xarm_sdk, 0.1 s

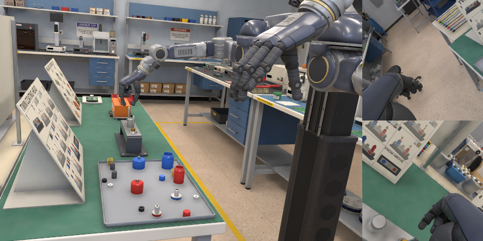R 479 -457 1019, 0 0 -100, 100 1 0, 9, tips 15 30 124, 15 64 126, 7 44 74, -10 41 65, -22 40 58. L 361 380 1226, 0 0 -100, -100 0 0, 96, tips 15 12 123, 21 -106 124, 4 -106 125, -13 -107 122, -28 -104 102. Base. Camera 664 867 1314, -29 -92 -26, -96 28 8
right.set_servo_cartesian([479.2, -456.8, 1019.3, 179.9, 0.0, 90.6])
right.set_gripper_position(81)
right.move_thumb(14.9, 29.7, 124.1)
right.move_index(15.4, 63.9, 125.5)
right.move_middle(6.6, 43.9, 74.4)
right.move_ring(-9.6, 41.1, 65.0)
right.move_little(-21.8, 40.2, 58.5)
left.set_servo_cartesian([361.4, 379.5, 1226.3, 179.8, 0.2, -90.3])
left.set_gripper_position(850)
left.move_thumb(15.1, 12.0, 123.1)
left.move_index(21.1, -105.7, 124.2)
left.move_middle(4.0, -106.2, 125.3)
left.move_ring(-12.5, -106.9, 121.5)
left.move_little(-28.1, -104.4, 102.2)
base.move(0.0, 0.0, 0.0)

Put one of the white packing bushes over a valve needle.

right.set_servo_cartesian([485.4, -430.4, 1034.6, 180.0, -0.1, 93.6])
right.set_gripper_position(124)
right.move_thumb(15.0, 26.4, 124.0)
right.move_index(15.4, 67.1, 125.6)
right.move_middle(6.5, 43.8, 73.6)
right.move_ring(-9.6, 40.1, 65.7)
right.move_little(-20.8, 39.3, 59.4)
left.set_servo_cartesian([361.2, 379.7, 1226.4, 179.8, 0.2, -90.3])
base.move(0.1, 0.0, 0.0)
